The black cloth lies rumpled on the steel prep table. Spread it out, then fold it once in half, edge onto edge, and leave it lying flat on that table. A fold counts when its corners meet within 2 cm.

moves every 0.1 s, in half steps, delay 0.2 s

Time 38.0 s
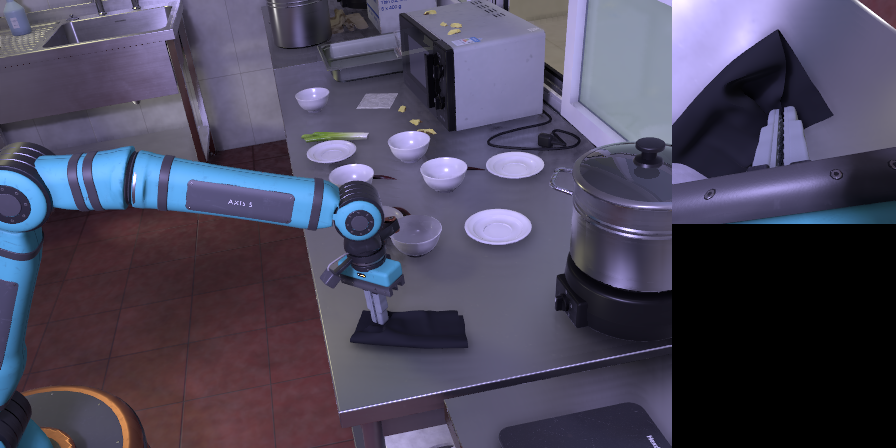C532 R497697483508599494423510562003

R498500500499500498500
hold
hold
hold
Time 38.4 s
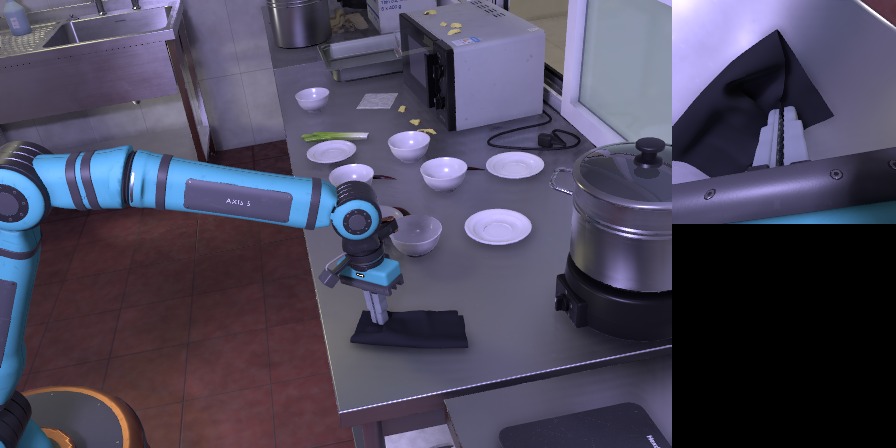C532 R497698483509599492423512562003

R496492501497496497500
R493486503494492492500
R491482504492490490500
R491480504493490488500
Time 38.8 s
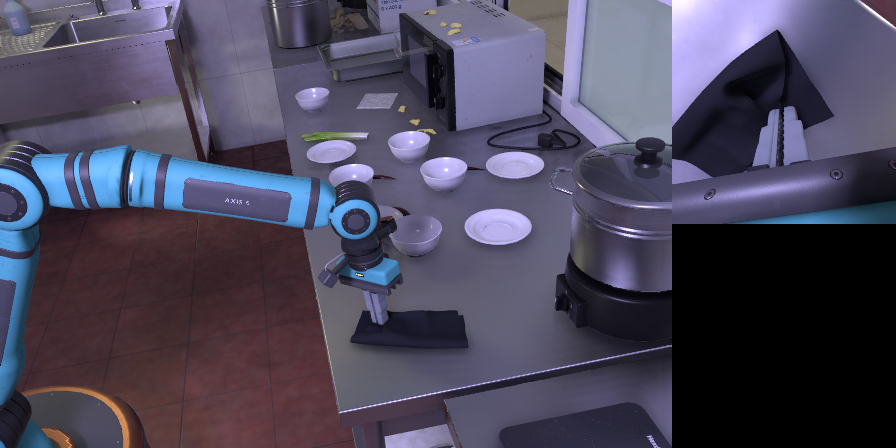C532 R497697484511599491422514561003

R491480502491488488500
R491480502491488486500
R489486504491484486500
R485494505491482486500
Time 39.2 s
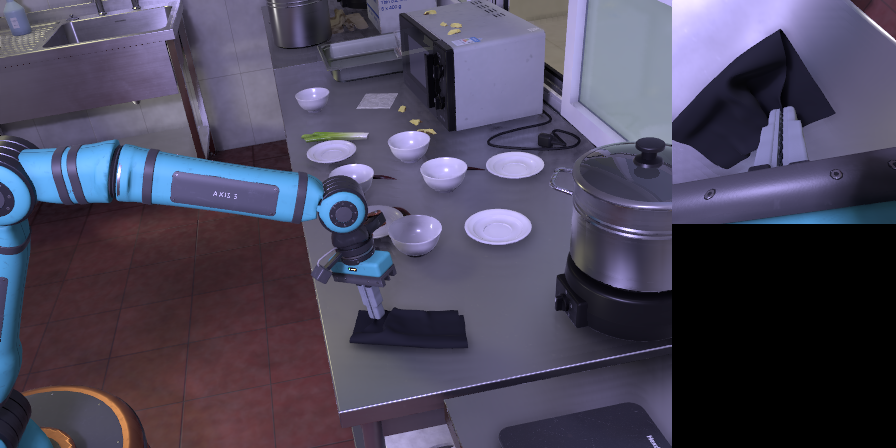C532 R496694484519597487419523554002

R484496507492480484500
R484500507492480484500
R484498507493480484500
R484498507493480484500
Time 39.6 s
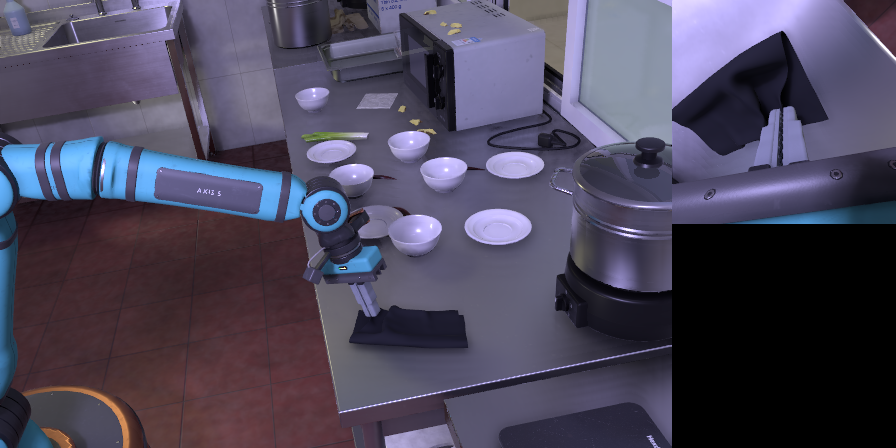C532 R494694485529594485416533544002

R484500507493480484500
R484498507493480484500
R486498507495482486500
R488498506495484486500
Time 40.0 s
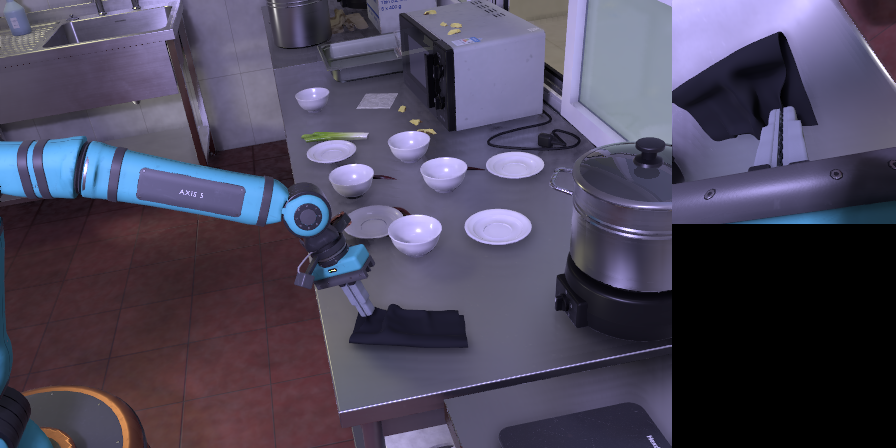C532 R491694486540591485415542532002

R491498504
hold
hold
hold
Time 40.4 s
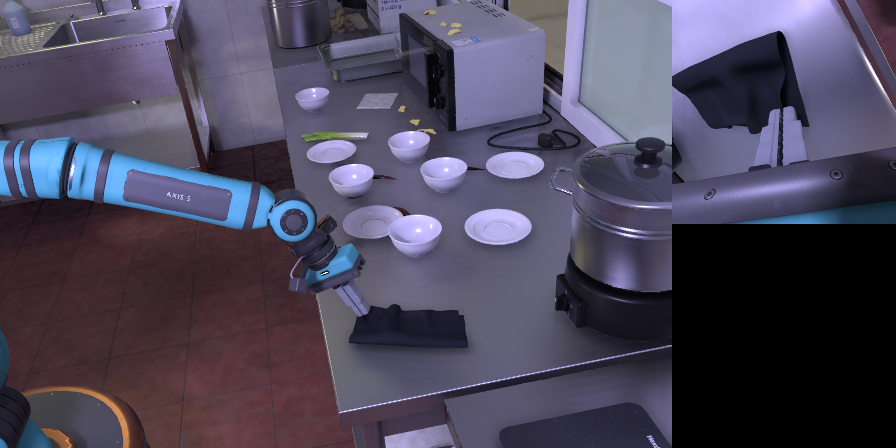C532 R490695487546588486416548525002

hold
R487500501500498500500
R479502501500494500500
R473504502500492500500
R473504502500492498500
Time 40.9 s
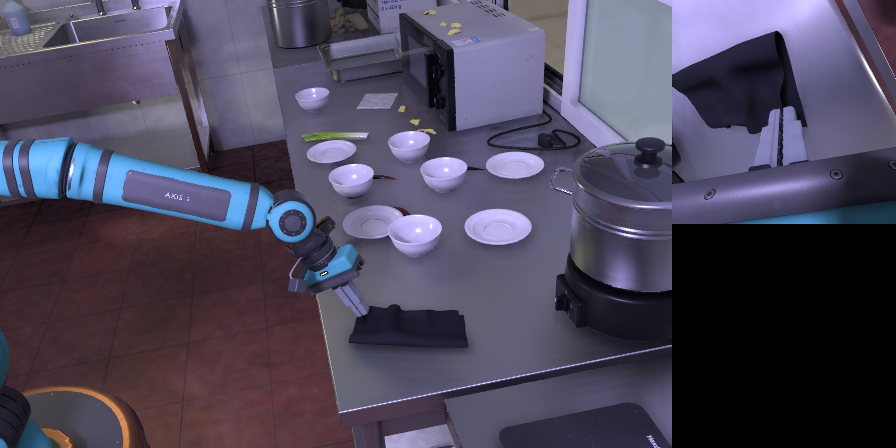C532 R489695487546588486416548524002

hold
hold
R496498499
hold
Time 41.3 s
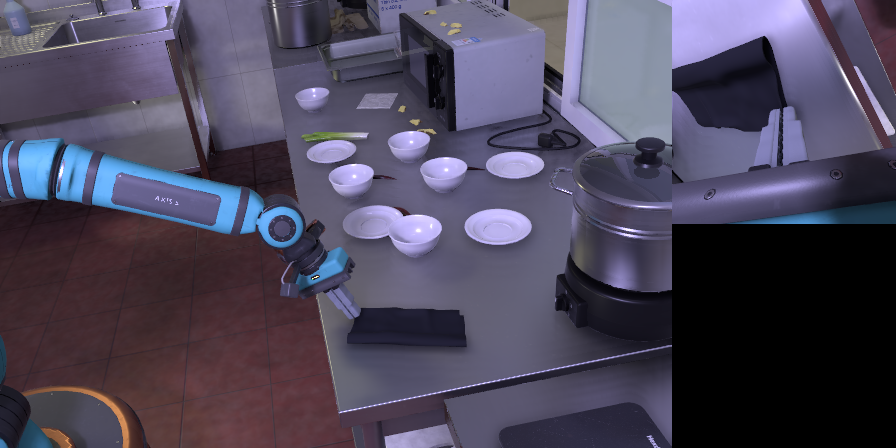C532 R486696488547587488415548521002

hold
R496494501501498504513
R494492501502498509522
R491480502505500515500
R487466503506500520512
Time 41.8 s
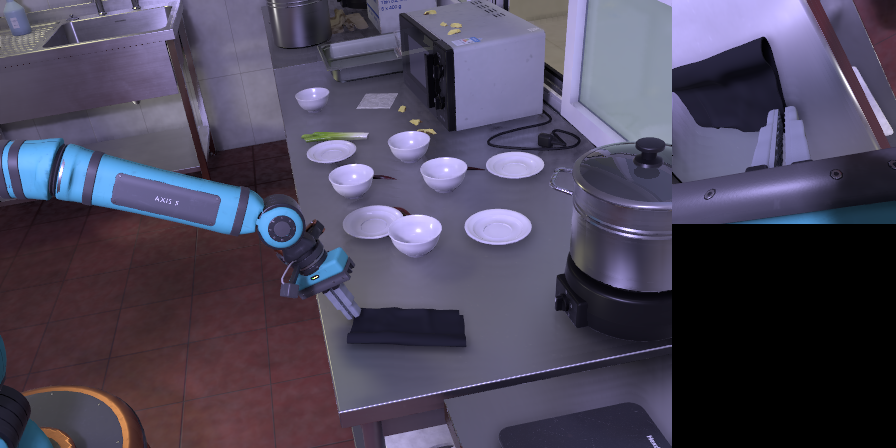C532 R485696488545589489414546521024

R487450503508500527500
R494436501507500530521
R518426494509500533500
R546420488507500532523
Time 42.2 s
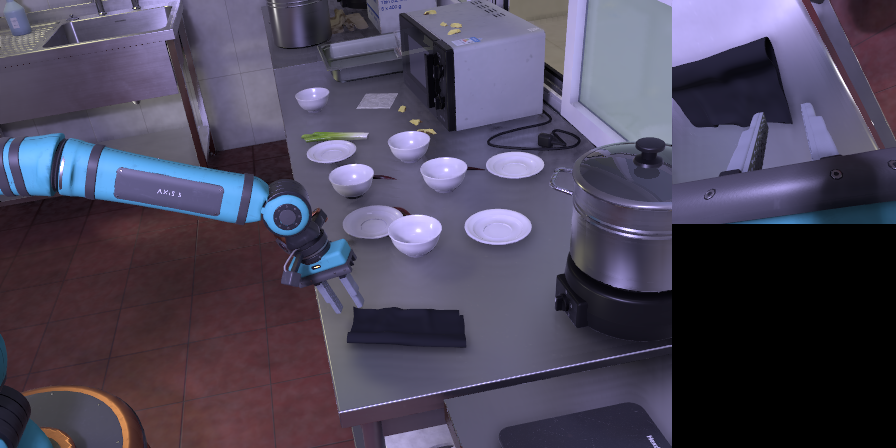C532 R484689488532594493408533523056

R566416481507502530500
R577416477506502528523
R579416477506502526500
R577420479507502524510
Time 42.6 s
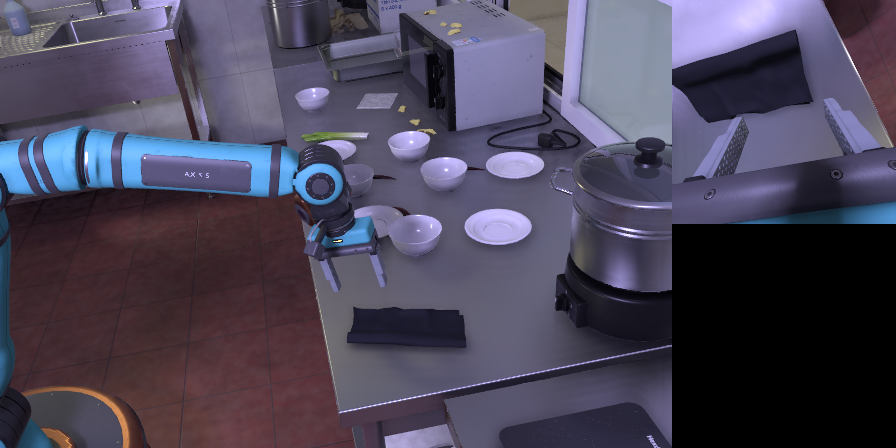C532 R493675485514599497404514524100

R564434482506502520500
R547450484503502513500
R525468489502500509500
hold
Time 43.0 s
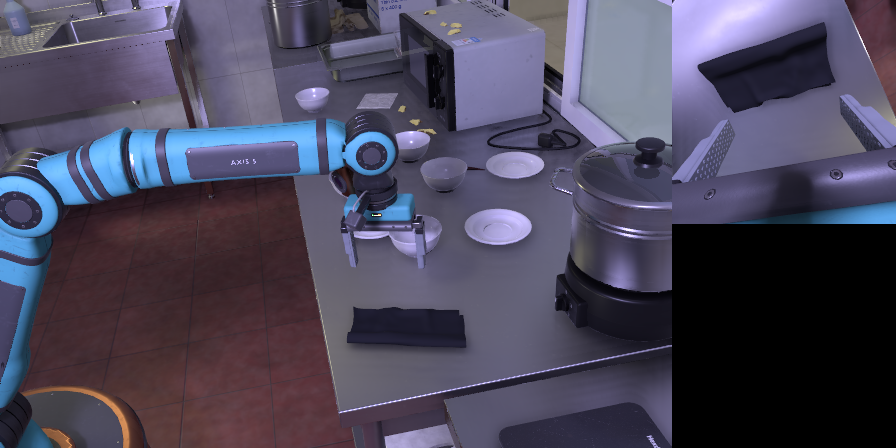C532 R505664482501600500403501526110

hold
hold
hold
hold
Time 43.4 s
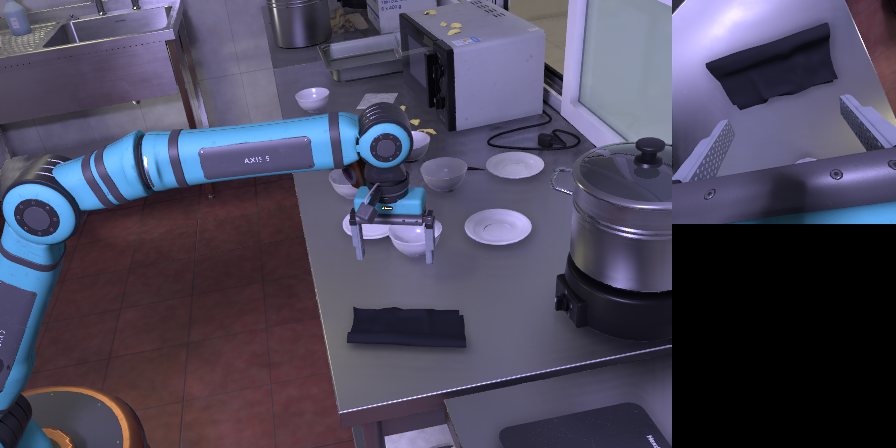C532 R507662482499600501403499525110

hold
hold
hold
hold
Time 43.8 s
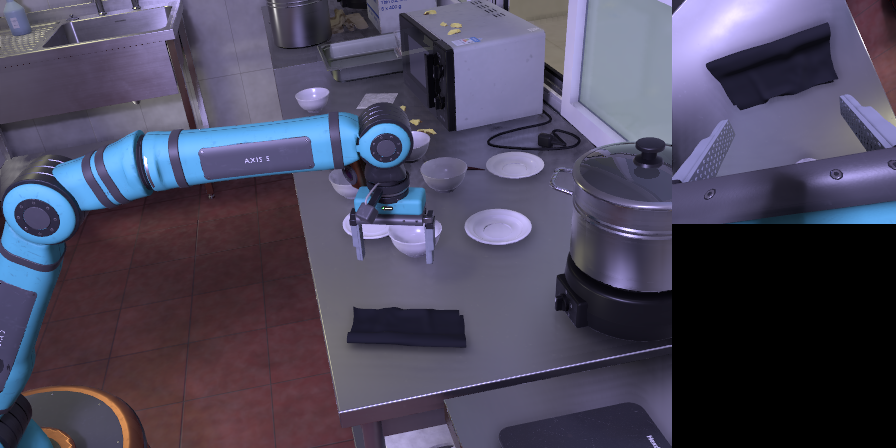C532 R507662482499600501403499525110

hold
hold
hold
hold
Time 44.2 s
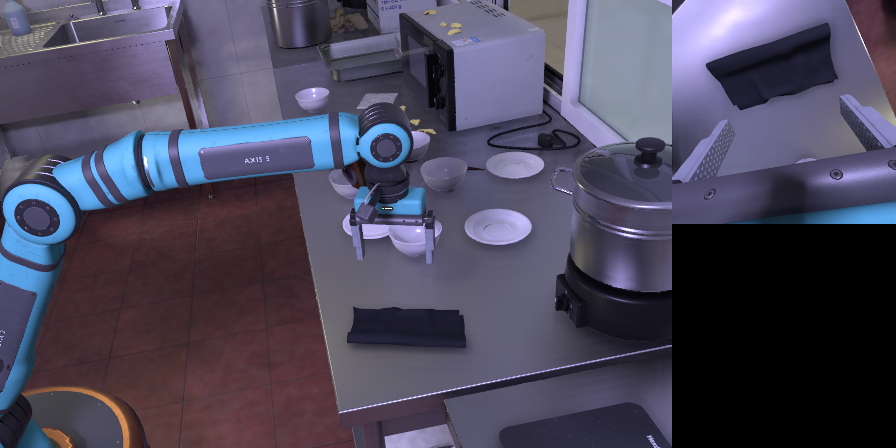C532 R507662482499600501403499525110

done
